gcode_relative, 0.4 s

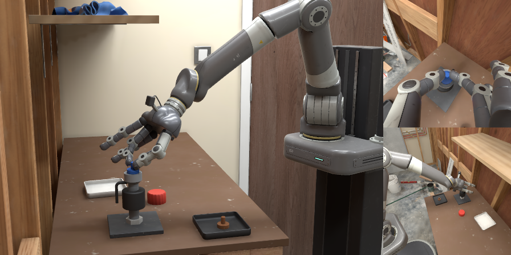R 757 -6 185, 74 14 -66, 25 -96 8, 7, tips 0 -16 175, 30 99 175, 0 14 177, -30 100 175. Base. Camera 1327 1165 547, -53 -82 -21, -84 54 0

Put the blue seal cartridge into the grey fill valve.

G91 G1 X0.3 Y0.1 Z-2.0 A0.0 B0.0 C0.0 S0.0
